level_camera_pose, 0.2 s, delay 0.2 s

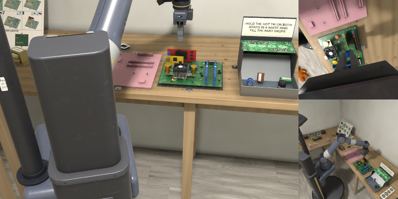R 107 526 1230, 0 100 0, 18 0 98, 14. Base. Camera 1469, -2 55 83, 100 3 0
R527632557500600500518500598014 B500500500

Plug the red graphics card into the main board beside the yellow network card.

R525627549500600500518500598040
